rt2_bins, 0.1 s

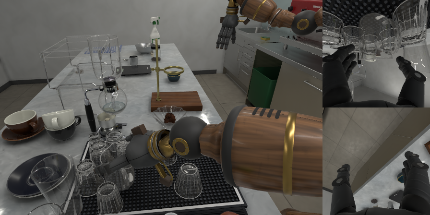R 699 -237 214, 0 0 -100, 0 100 0, 126, tips 0 -75 145, 23 74 147, 0 74 147, -23 74 147. L 581 638 108, 81 14 -57, -9 99 11, 100, tips 0 59 145, 23 -58 147, 0 -58 147, -23 -58 147. Camera 242 855 468, 57 -65 -50, -76 -65 -3

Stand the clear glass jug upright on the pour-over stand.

0 128 128 128 128 128 128 0 128 128 128 128 128 128 128 128 128 128 128 128 128 127 123 128 128 128 53 128 128 128 128 128 128 128 128 128 128 128 128
